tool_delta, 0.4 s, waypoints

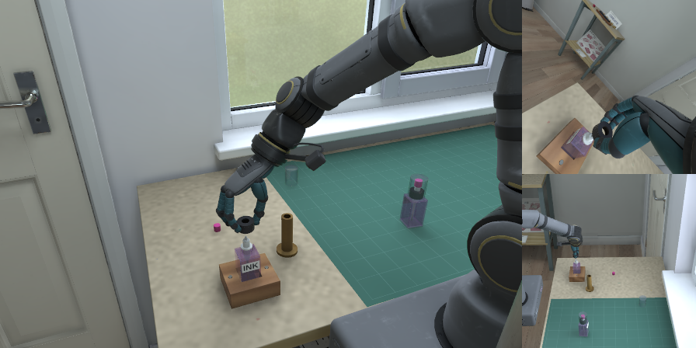R -37 372 535, 1 100 0, -94 1 -33, 20, tips 13 22 104, 21 55 105, 5 55 105. Base. Camera 518, -1 47 88, 100 3 0

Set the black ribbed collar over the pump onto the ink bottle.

R500501506499499386485t503524491i497486495m499489495 B500500500
